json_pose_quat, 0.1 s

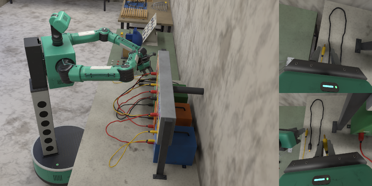R 699 -141 156, 50 -6 -86, -15 -99 -2, 14. L 812 -23 90, 46 -20 -87, -40 -92 0, 35. Base. Camera -99 -1843 1287, 33 75 -58, 93 -36 7
{"right": {"position": [0.699, -0.141, 0.156], "rotation": [0.008, 0.962, -0.077, 0.262], "gripper": 0.014}, "left": {"position": [0.812, -0.023, 0.090], "rotation": [0.053, 0.946, -0.196, 0.253], "gripper": 0.035}, "base": [0.000, 0.000, 0.000]}

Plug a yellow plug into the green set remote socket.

{"right": {"gripper": 0.000}, "left": {"position": [0.812, -0.023, 0.084], "rotation": [0.054, 0.945, -0.200, 0.252]}}
